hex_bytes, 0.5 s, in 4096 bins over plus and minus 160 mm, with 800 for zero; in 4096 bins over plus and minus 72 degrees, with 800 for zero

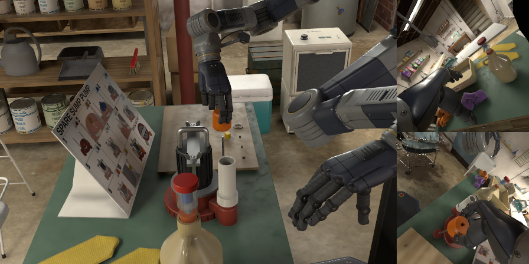R 33 569 1043, 0 100 1, 20 1 -98, 42, tips 14 17 124, 24 74 126, 6 73 125, -10 43 56, -22 42 50. L 181 478 533, -24 96 -13, 95 26 17, 96, tips 15 12 123, 21 -106 124, 4 -106 125, -13 -107 122, -28 -104 102. Base. Camera 789, -2 51 86, 100 5 0

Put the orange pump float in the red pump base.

8048038B67FD80A7FDB75800800800800800800800800800800800800800800800800800800800800800000800800800800800800800800800800800800800800800800800800
